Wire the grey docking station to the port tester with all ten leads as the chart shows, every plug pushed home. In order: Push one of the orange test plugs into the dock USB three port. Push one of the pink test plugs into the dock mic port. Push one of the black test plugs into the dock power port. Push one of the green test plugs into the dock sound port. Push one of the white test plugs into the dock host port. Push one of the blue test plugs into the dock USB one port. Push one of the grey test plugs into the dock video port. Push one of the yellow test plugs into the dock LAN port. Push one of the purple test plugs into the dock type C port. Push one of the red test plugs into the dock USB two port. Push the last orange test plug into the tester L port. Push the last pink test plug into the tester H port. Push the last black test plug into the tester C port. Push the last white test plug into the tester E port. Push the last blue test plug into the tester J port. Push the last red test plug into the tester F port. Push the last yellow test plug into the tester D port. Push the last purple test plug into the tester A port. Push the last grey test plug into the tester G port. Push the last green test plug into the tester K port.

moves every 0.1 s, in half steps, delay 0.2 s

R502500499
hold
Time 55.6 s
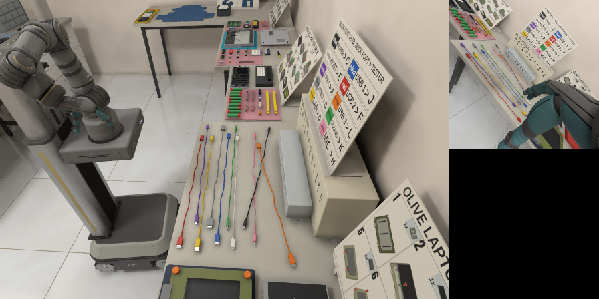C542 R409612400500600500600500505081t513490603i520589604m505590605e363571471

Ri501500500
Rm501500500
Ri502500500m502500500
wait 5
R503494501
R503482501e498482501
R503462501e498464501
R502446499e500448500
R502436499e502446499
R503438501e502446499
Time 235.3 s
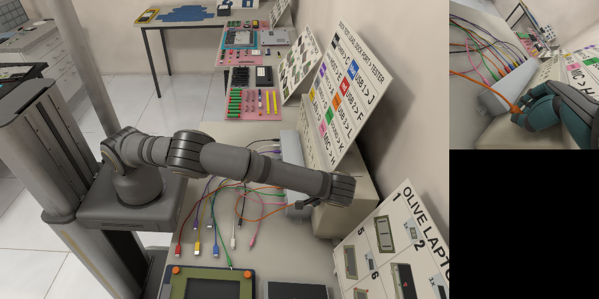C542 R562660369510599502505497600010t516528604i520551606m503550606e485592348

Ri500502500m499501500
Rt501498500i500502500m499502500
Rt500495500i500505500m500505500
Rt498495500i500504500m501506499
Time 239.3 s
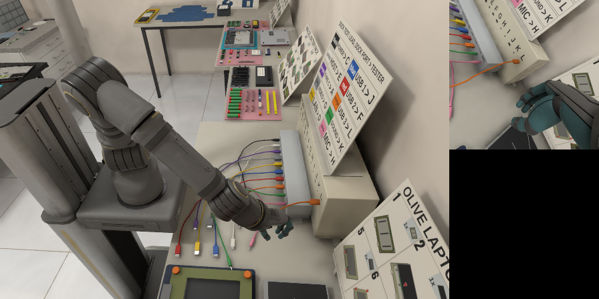C542 R528651338503600494596499529017t512524604i520554605m505554605e446558357

B500507500
B500520500
B499536500
B499548500
B499557499
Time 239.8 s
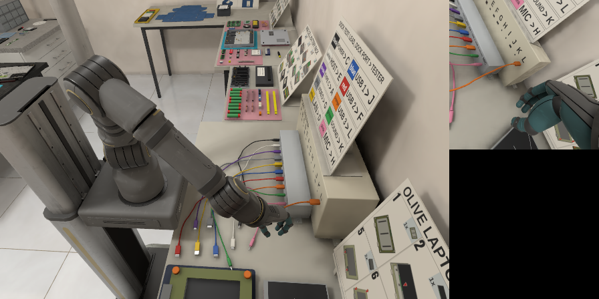C542 R529652342503600495596498529017t512524604i520554605m505554605e447558360

B499562499
B499564500
B499561500
B499553500
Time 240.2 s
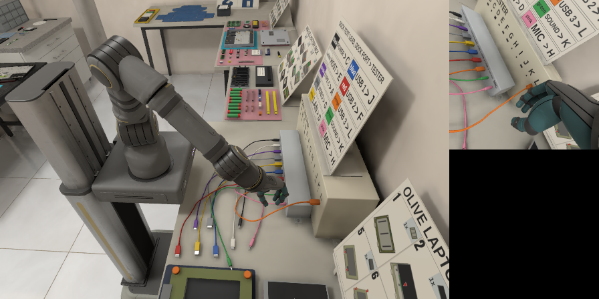C542 R530652366503600494596499529017t512524604i520554605m505554605e448558382

B499543499
B499530500
B500515500
hold
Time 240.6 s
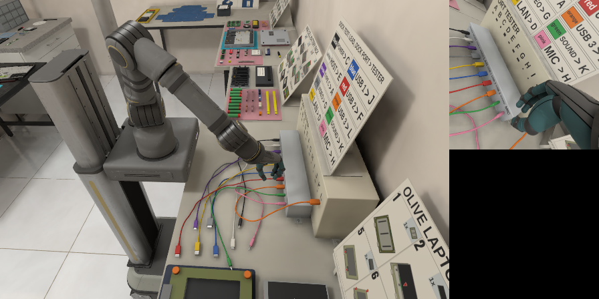C542 R531651387503600494596499529017t512524604i520554605m505554605e449558405

hold
hold
hold
hold
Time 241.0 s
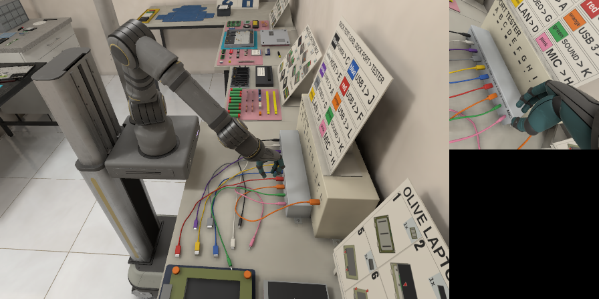C542 R532652389503600494596499529017t512524604i520554605m505554605e450558408

hold
R493504481500514500500
R485508462500530500500
R478512447501542502500
R479516445501546502500
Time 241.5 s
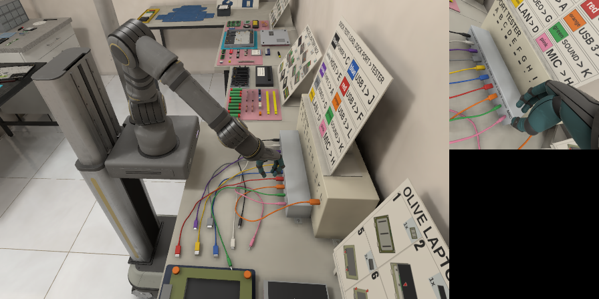C542 R531652388503600494596499527017t512524604i520554605m505554605e450558408

R479518445501546502500
R478522447500546500500
R480524451500546500500
R480528451500546500500
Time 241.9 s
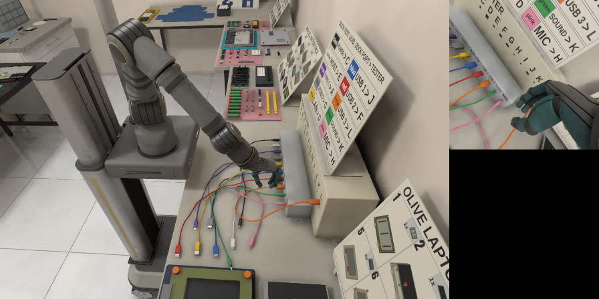C542 R527655378501600495600499498017t512524604i520554605m505554605e449558408

R480540446501544502500
R477554441501542502500
R474574433498536501500
R474590433498530501500
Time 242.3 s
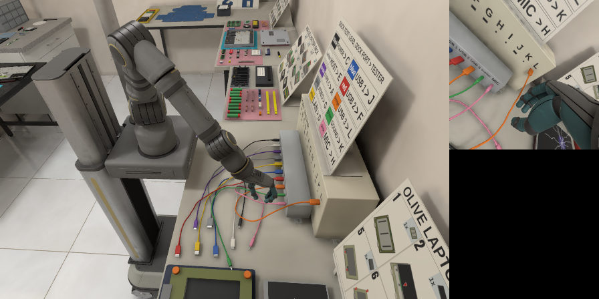C542 R524659370499600495597499475017t512524604i520554605m505554605e450559406

R477594441500524500500
R482584457500518500500
R491554475500512500500
hold
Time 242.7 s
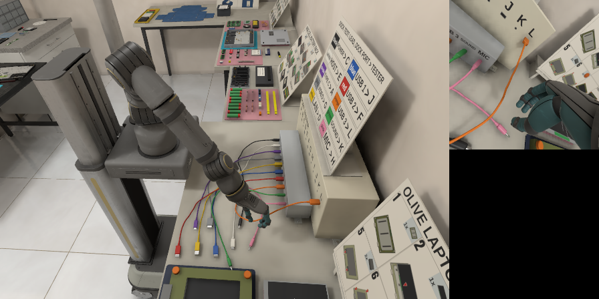C542 R519673359498600496590500457017t512524604i520554605m505554605e449567393

R501506497
hold
hold
R498522501500494500500
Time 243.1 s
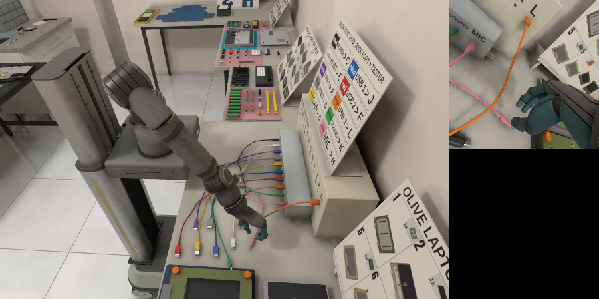C542 R518680356497600496588500452017t512524604i520554605m505554605e449573386

R498544501499490498500
R498562501
R500560500
R500540500500498500500
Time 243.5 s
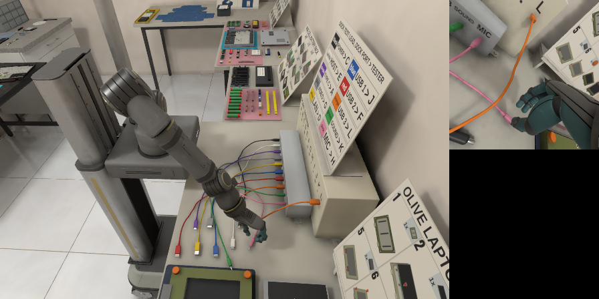C542 R518685356498600496589500455017t512524604i520554605m505554605e447576384

hold
hold
R500502500t500502500i500499500m500498500
Rt500504500i500496500m500496500
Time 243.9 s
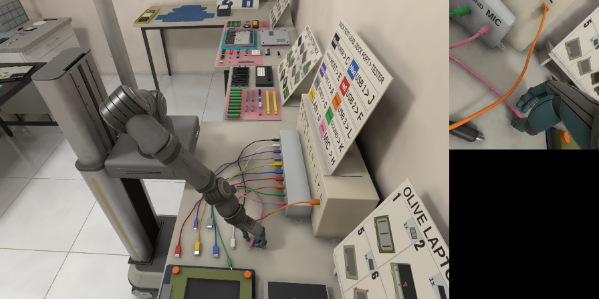C542 R517691356498600496590500456017t512524604i520554605m505554605e446583378

Rm500496500
Rt500504500i500496500m500495500
Rt500504500i499496500m500495500
Rt500504500i499496500m500495500
Rt500503500i500496500m500495500
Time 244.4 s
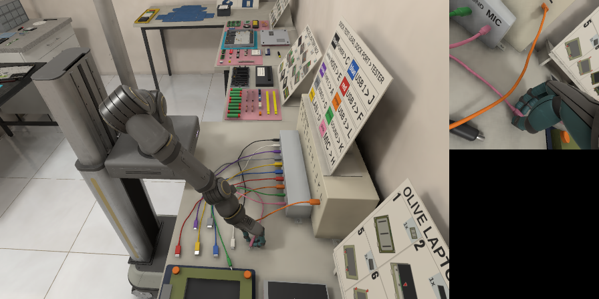C542 R517691356498600496590500456011t512527604i520550605m505550605e446583378

Rt500504499i500499500m500499499
Rt501511496i499497498m500496497
Rt502518493i498494497m499493496
Rt502520493i498492497m499492496
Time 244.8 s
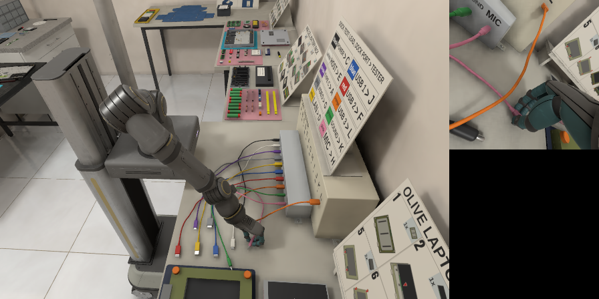C542 R517691356498600496590500456007t512527605i520547605m506547605e446583378

Rt502518493m499491496
hold
hold
R502476499500492500500
R503450501498486501500
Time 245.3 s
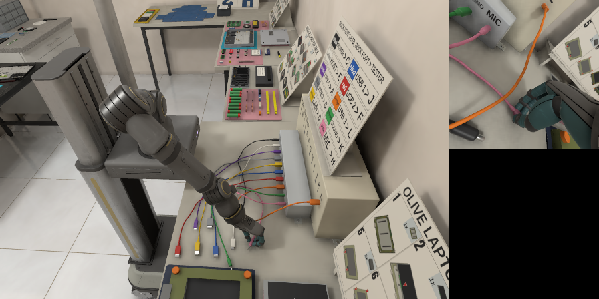C542 R517691356498600496590500456005t513530604i520547605m505547605e446583378

R503426505498478501500
R506420513500476500500
R508430516500470500500
R513446520500466500500
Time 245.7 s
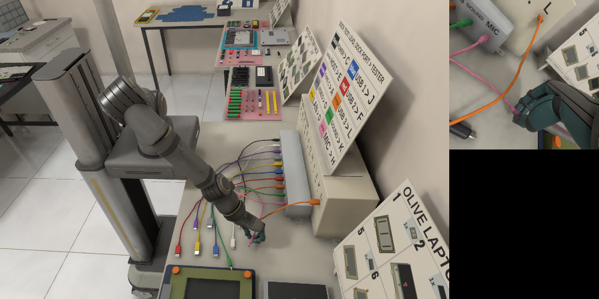C542 R518685356498600495593500462005t513530604i520547605m505547605e446577382

R513460525501460502500
R516466528501458502500
R518468531501456502500
R520468535500454500500e505490511
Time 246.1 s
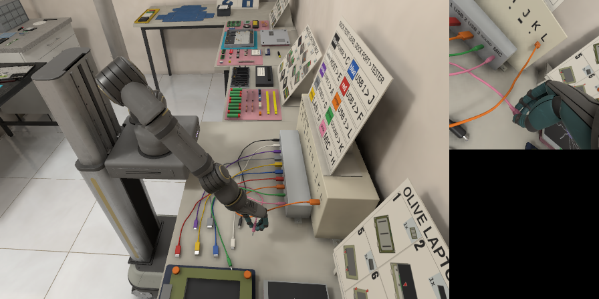C542 R519674360499600494598500481005t513530604i520548605m505547605e445570388

R522468538500454500500
R522468538502454499500
R522468538502454499500
R521468536500454500500
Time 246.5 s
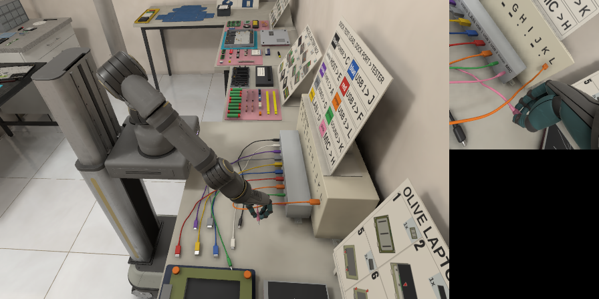C542 R522669366500600494600500508005t513530604i520548605m505547605e446568390

R522468538500456500500
R522468538500456500500
R522472538501456502500
R522474538501454502500
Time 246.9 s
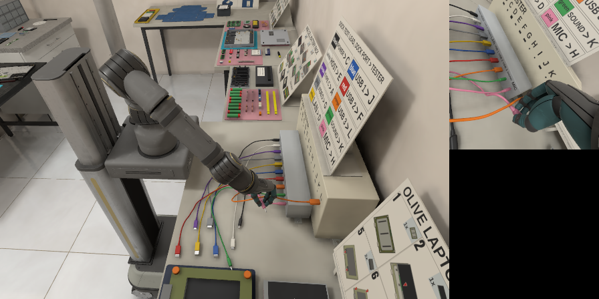C542 R526663372502600494594500535005t513530604i520548605m505547605e447568391

R522478538501454502500
R523480540500454500500
R527482542500456500500
R531482549502456499500
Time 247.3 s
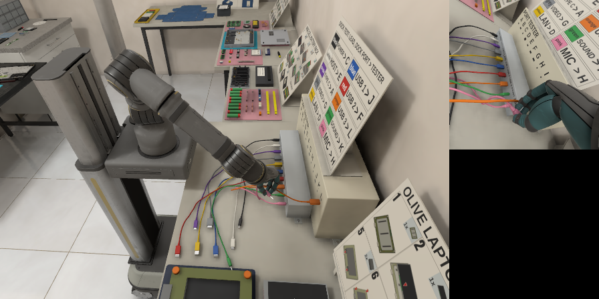C542 R530658379503600495581500559005t513530604i520548605m505547605e450569391

R536484553502456499500
R539486558500454500500
R542490561500454500500
R543494563501454502500
